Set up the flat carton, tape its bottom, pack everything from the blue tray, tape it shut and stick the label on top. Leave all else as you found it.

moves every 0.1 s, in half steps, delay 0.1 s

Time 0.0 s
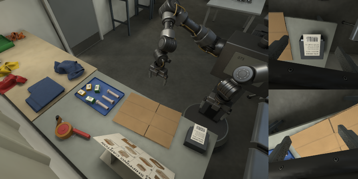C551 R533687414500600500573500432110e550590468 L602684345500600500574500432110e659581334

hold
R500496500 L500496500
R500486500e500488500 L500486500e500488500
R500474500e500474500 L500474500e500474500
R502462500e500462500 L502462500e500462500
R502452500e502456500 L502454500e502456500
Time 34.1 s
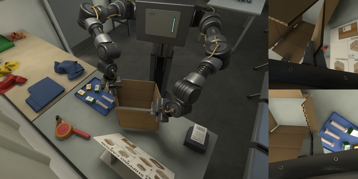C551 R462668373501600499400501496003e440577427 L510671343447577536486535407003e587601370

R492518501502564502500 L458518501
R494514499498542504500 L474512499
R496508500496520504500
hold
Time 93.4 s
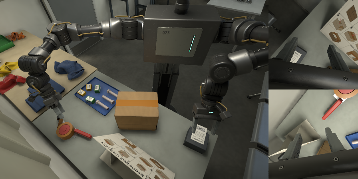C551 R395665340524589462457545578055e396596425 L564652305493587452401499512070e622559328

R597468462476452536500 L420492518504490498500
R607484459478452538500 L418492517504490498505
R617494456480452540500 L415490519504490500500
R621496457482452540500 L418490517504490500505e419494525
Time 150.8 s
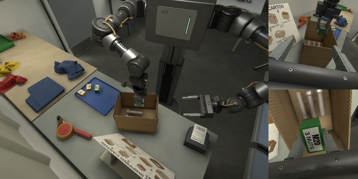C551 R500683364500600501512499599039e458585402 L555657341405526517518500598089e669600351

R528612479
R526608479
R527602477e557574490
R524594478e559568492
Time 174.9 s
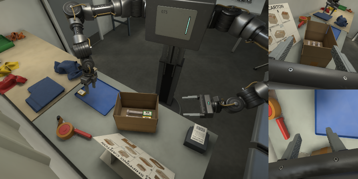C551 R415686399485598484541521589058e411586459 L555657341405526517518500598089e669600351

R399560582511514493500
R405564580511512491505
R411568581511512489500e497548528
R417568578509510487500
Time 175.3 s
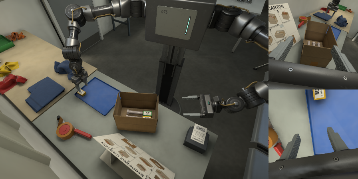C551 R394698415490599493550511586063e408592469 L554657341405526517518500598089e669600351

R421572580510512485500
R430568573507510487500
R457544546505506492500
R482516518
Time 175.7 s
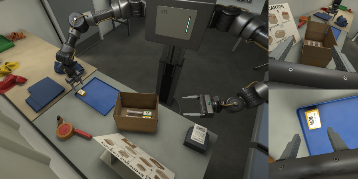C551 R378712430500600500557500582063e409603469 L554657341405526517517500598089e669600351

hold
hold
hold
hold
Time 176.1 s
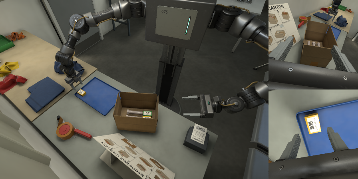C551 R377713431500600500557500582063e409605468 L555657341405526517518500598089e669600351

R500538498
R500572498
R502588498
R500580498
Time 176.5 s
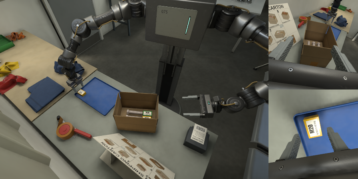C551 R377722431500600501557499582063e411610465 L555657341405526517518500598089e669600351

R500562500
R500542502
R500522500
hold
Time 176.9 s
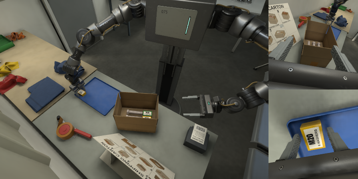C551 R377734431500600501557499582063e416622459 L555657341405526517518500598089e669600351

hold
R500498500500500500460
R500500500500500500460
R502500500500500500460
R502500500500500500460
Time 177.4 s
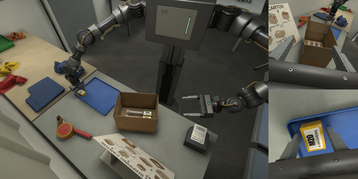C551 R377734431500600500557500582053e417623459 L555657341405526517518500598089e669600351

R500498500500500500460
R500500500500500500490
R500500500500500500490
R500498500500500500490
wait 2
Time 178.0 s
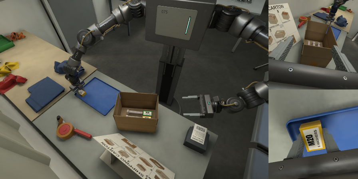C551 R377734430500600500557500582041e417623459 L555657341405526517518500598089e669600351

hold
hold
R500464500
R502428498
R511402489498498502500e463408546
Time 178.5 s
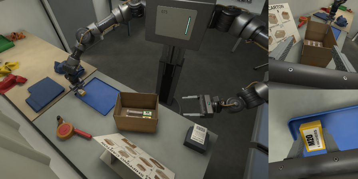C551 R377730430500600500557500582041e416621460 L554657341405526517518500598089e669600351

R529396473495496506500
R552400451495492510500
R570406431493490511500
R581414418491490513500
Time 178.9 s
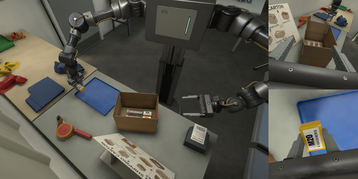C551 R385710423495600497553506584041e409604469 L554657341405526517518500598089e669600351

R585418417491488513500
R591424419491488511500e503462474
R595430422489488509500e506464462 Le500500500
R601438422489488507500e507468450
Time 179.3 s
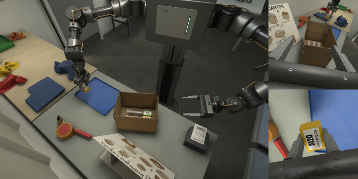C551 R403693407486598489546516587041e408595468 L555657341405526517518500598089e668600351

R606446427492486503500e514474441
R613448422492486501500
R617458426494486499500
R622468431496486498500
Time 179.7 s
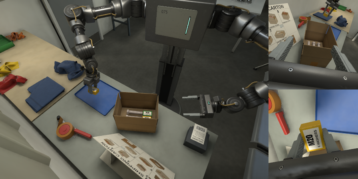C551 R426682392485597481537523590041e411589456 L555657341405526517518500598089e669600351

R624474433498486496500e542488406
R629482437503486492500e553484399
R629488441507486493500
R632494448511486491500
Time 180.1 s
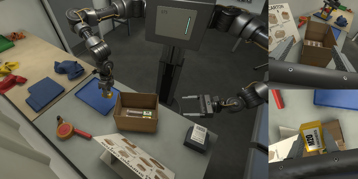C551 R452678379491597480528522593041e420586437 L554657341405526517518500598089e669600351

R636496452513486491500
R635500458515484492500
R631502462517484494500e596500410
R626508469519486494500e610490413
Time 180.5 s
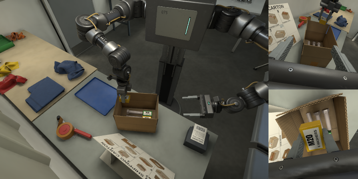C551 R480677370498599489519511598041e437586417 L555657341405526517518500598089e669601351

R613520478519488496500e606492427
R587554491512492497500e582526448
R558590506
R543608513
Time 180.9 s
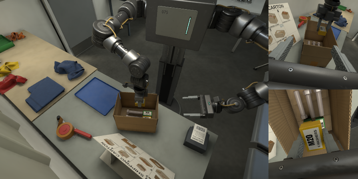C551 R501685366500600501512499599041e458587402 L555657341405526517518500598089e669601351

R536614518
R540606518
R542596519
R531584513
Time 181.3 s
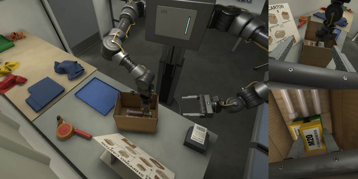C551 R511710370500600500512500599041e468609399 L554657341405526517518500598089e669600351

R515574508
R502556502
R498536502500502500510
R498518502
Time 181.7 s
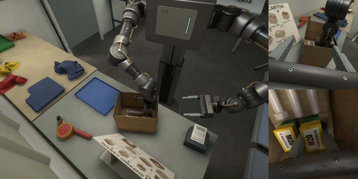C551 R513723371500600500512500599041e472618400 L554657341405526517518500598089e669600351

hold
hold
R500498500
hold
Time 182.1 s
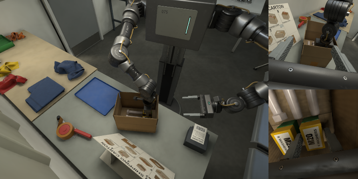C551 R513723371500600500513500599051e473618400 L555657341405526517518500598089e669600351

hold
R498464500 L477488506510490485491
R494426497 L457478509519478470483
R475396489 L444468512522472462500
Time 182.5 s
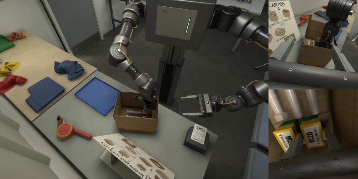C551 R513719371500600500513500599051e472617400 L552656341406531514513494599078e668599350

R457390485 L446470514520470462491
R450380483e453406507 L446470512520470464500
R454374483500498500500e459402508 L449470511520468464491
R460370484500494500500 L451470511518464466500
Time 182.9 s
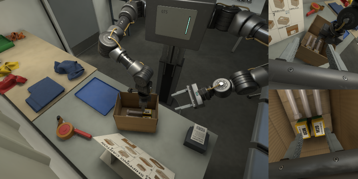C551 R504695368500600500513500599051e463601400 L541650344415553502488478597056e659589345

R465372486502486500511e478388514 L451470511518462468491e390408478
R471380491502466500500e490382515 L450468513515460469500
R472394495500444500521e492398519 L450468513513460469491
R459408492500432500500 L450468513513458471500
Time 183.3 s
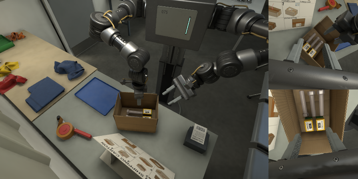C551 R498670365500600500496500600065e458578403 L531644346431571488458473586038e638571340

R441426488500430500509 L451468511511456473491
R429452484500430500500 L453468511509454473500
R427472482500428500510 L450466513509454473491
R418486481500428500500 L450468513507454475500
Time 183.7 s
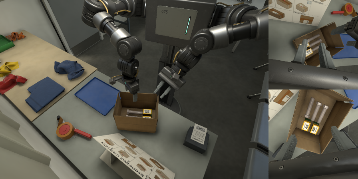C551 R486656362500600500448500585088e454565408 L521637348451584476429477566020e610551345

R412492480500430500509 L454468513505454476491
R402496477500430500500e491484513 L455466511500452478500
R400498475500430500510e491496509 L455464511498452480491
R396498475500428502500e485516504 L454464513496452479500
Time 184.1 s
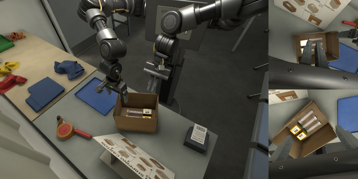C551 R467655357500600501413500549107e450561412 L511630350475591466408489539002e584540358

R402500477498434502500e482528502 L456466513496454481500
R437502487498458500500e490520499 L471480509495470487500
Re496510500
L504498498
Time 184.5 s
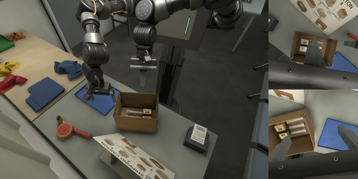C551 R450655353501600500401501514110e447565413 L503625352495591460401501513000e564538374

R510498497500500502500
hold
hold
hold
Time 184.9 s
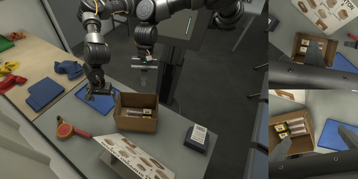C551 R452655353500600500401500513110e447565413 L505625351495591460401500513000e564538374

R494502503 L492502503
R498502502
hold
hold
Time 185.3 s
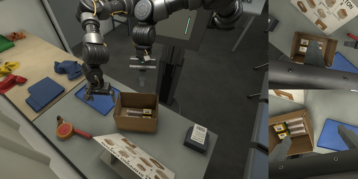C551 R451655353500600500401500514110e447565413 L503625352495591460401500513000e563538375

hold
hold
B496500501
B485500503
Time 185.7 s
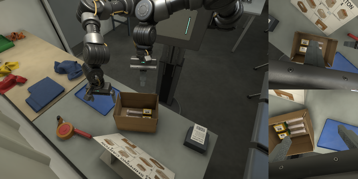C551 R451655353500600500401500514110e447565413 L503625352495591460401500513000e563538375

B473500504
B470500504
B480500503
hold
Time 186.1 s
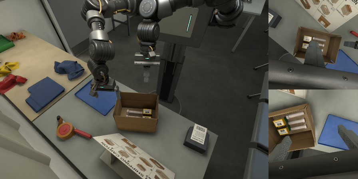C551 R457655361500600500401500512110e452565419 L509625360495591460401500512000e568538383

hold
hold
hold
hold
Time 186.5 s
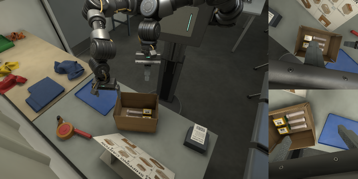C551 R456656360500600500401500512110e452565421 L509626359496592460401501512000e569538384

hold
hold
hold
hold
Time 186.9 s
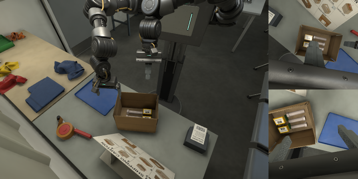C551 R458654363500600499401500512110e453565421 L510624362495591459401500512000e569538384

hold
hold
R504506504e500510500 L504506504e500510500
R504520504e500526500 L505522507e500526500
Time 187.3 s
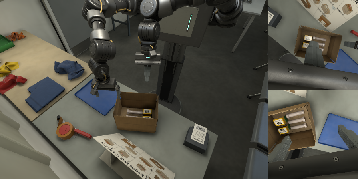C551 R457656361500600500401500512110e452565421 L509625360495591460401500512000e569538384

R502540502e500542500 L502542502e500542500
R498556498e500550500 L498554498e498550498
R498560496e498552500 L496558496e498552498
R498554498e498550500 L498554498e498550498
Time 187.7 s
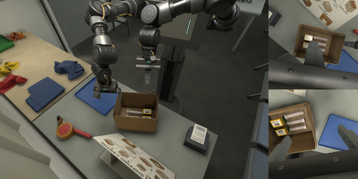C551 R457666361500600500401500512110e452576421 L509636361495591460401500512000e569548384

R502542502e500544500 L502544502e500544500
R502540504e500544500 L504542504e500544500
R502538502e500542500 L502538502e500542500
R500534500e500536502 L500532500e502538502
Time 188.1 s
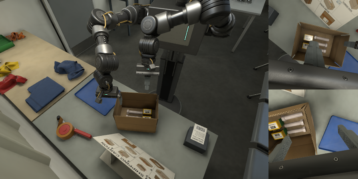C551 R457674362500600500401500512110e452583421 L510644361495591459401500512000e569555384

R500518498e502520502 L498518498e504522504
hold
hold
hold
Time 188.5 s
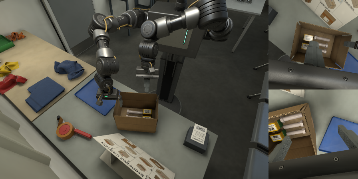C551 R457677361500600500401500512110e453587421 L509647360495591460401500512000e569560384

hold
hold
R506510499 L526520499519482512500
R514518498 L553538498535462526500
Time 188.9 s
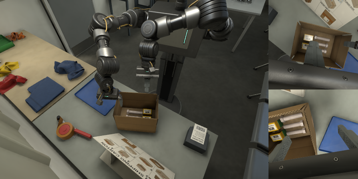C551 R457678361500600500401500512110e453587421 L509647361495592460401500511000e569560384

R521520496 L571546492543450531500
R523520492 L575546490543448529500
R521520496 L573544492541446527500
R516520500 L569542495540444524500
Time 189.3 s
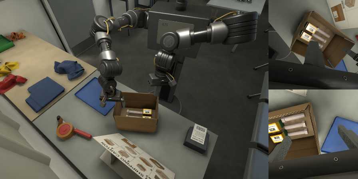C551 R462682360500600500401500512110e454590419 L525658359483598487407479468000e595571361

R514522501 L567544495538442520500e617562438
R516522500 L567546491536440520500e614564452
R518520498 L557554492536440520500e607574461
R519520496 L543566495536440522500e600590466
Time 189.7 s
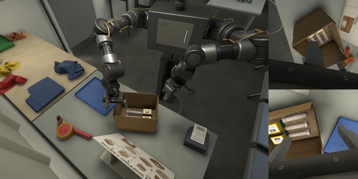C551 R464686361500600500401500512110e454592418 L537666358471596500429479432000e613581353

R519520496 L514582501533442526500e577604474
R516520498 L489592509533444526500e552616481
R514520500 L468604517535444526500e536626488
R516520498 L454600519534446524500e515620496
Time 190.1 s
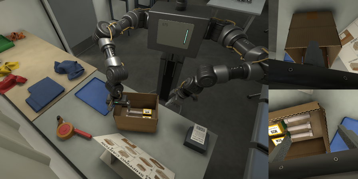C551 R468690360500600500401500512110e456595416 L539683359453588507467490406000e630601347

R520514498 L446568518520464516500e480582500
R523504496 L438524511507486507500e456532499
R524500499 L432510513e434512501
R528500499 L428514512
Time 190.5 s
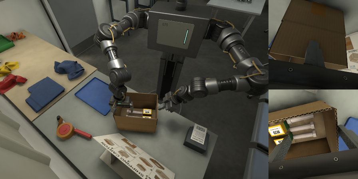C551 R472693359500600500401500512110e458597415 L528695362443582507488500401000e627618347

R541506494 L424524514
R553514492 L422534512
R557526490 L434544511
R555538492 L453554507
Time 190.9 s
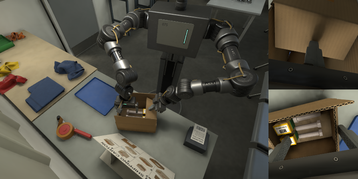C551 R481694359499600500401499513110e462598412 L514700364444582507488500401000e612622348

R551550491500500498500 L473550505
R545558493 L488538503
R539558494 L496520500
R535552496
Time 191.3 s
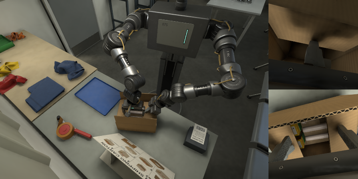C551 R490704357499600500401499513110e469605408 L509709365443582507488500401000e606629350

R525534497
L500502500
hold
hold
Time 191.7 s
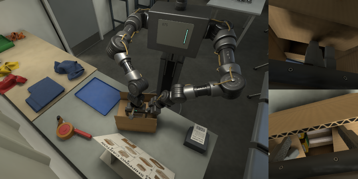C551 R494709357499600500401499513110e472610406 L509709365443582507488500401000e606630350

R502508500 L510462499500502504500e517472492
R502510498 L522422498501504508500e542450484
R502508498 L531398495503506510500e554442484
L530402499503506510500e554446488
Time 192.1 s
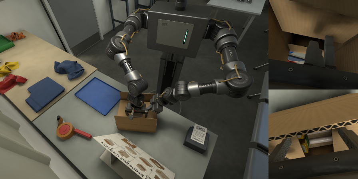C551 R494710357500600500401500513110e472610406 L512699364440580508486500401000e610625348

L521414510503506510500
L513430530503504510500
L502452555503504510500
L496470578503504512500
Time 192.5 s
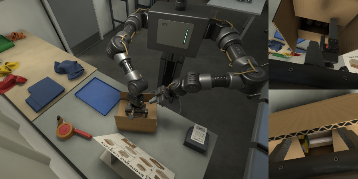C551 R494710357500600500401500513110e472611406 L516682369435575511483500401000e619616347

L488486593503506510500
L486492597503506510500e467516505
L484502589503504510500e465520504
L489518567501502508500
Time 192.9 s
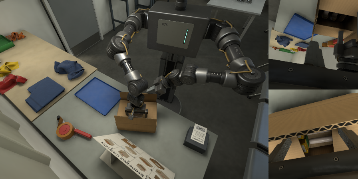C551 R494710357500600500401500513110e472611406 L513679387430569515480500402000e616618347

L487548513
L486570458
L487560436500494500500
L489536438500486498500
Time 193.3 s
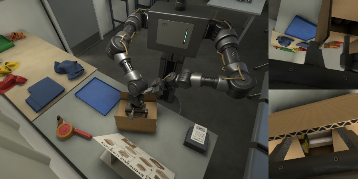C551 R494710357500600500401500513110e472611406 L510689388428567515479500402000e614627348

L490534445500478496500
L489542449501470494500
L491548453501462494500e483526508
L492548461498458496500e475524509
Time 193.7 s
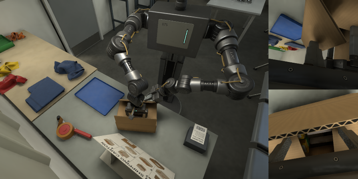C551 R494710357500600500401500513110e472611406 L508694378427568503496500400000e615632349

L493550467498452496500
L495548471500452496500
L501542476502458496500
L502534478502466498500
